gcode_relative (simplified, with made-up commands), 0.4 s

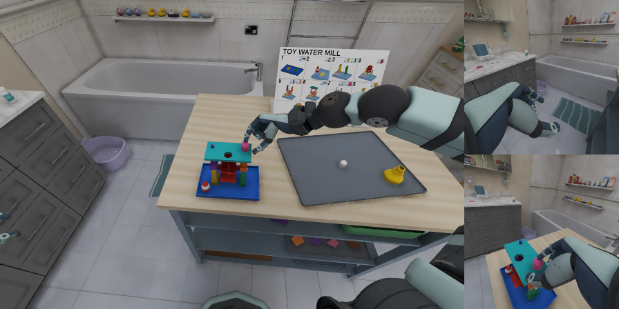R 458 -135 202, -15 62 -77, 97 25 0, 19, tips 13 17 105, 13 60 105, 5 36 62, -9 34 55. L 379 409 152, 47 -57 -68, -77 -64 1, 30, tips 13 -10 104, 12 -69 105, 5 -36 62, -9 -34 55. Base. Head -12 48. Camera 129 -15 548, 65 -14 -74, -21 -98 0

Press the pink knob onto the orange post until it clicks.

T1 G91 G1 X-1.4 Y-1.8 Z-9.6 A0.0 B0.0 C0.0 S18.9
T2 G91 G1 X-0.8 Y0.3 Z0.2 A0.0 B0.0 C0.0 S30.5
